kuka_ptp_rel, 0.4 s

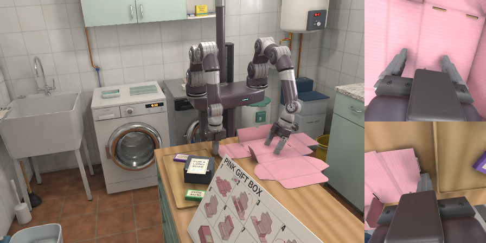R joints 1 30 35 101 -1 14 0, 396 -197 19, 0 -1 -100, 1 -100 1, 0. L joints -1 26 60 66 46 38 -128, 450 82 20, 0 -44 -90, -100 0 0, 85. Torso joints 759. Base. Camera 1630 -613 746, -90 19 -39, 23 97 -6

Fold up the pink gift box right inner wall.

R: PTP_REL {A1 0.38, A2 -10.03, A3 -2.41, A4 3.74, A5 20.64, A6 10.04, A7 -19.26}
L: PTP_REL {A1 -0.02, A2 0.02, A3 -0.04, A4 -0.01, A5 -0.04, A6 0.01, A7 0.07}
L: GRIP(85.2)
